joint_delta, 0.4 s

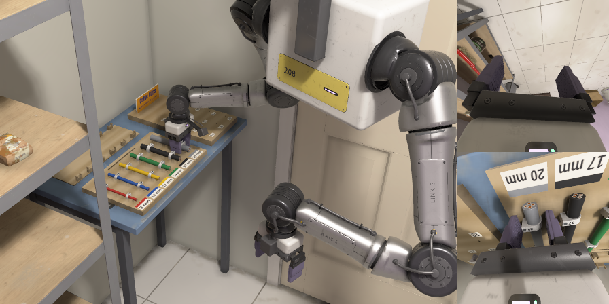R joints -35 7 48 104 29 -84 26, 63 -537 832, 0 -1 -100, 94 34 -1, 43. L joints 18 33 -64 125 31 -101 71, 275 111 933, 0 0 -100, 0 100 0, 94. Torso joints 524. Base. Camera 1010 742 1903, -55 -61 -57, -75 66 2

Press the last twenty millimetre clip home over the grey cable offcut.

R482508521535522468503500 B500500500
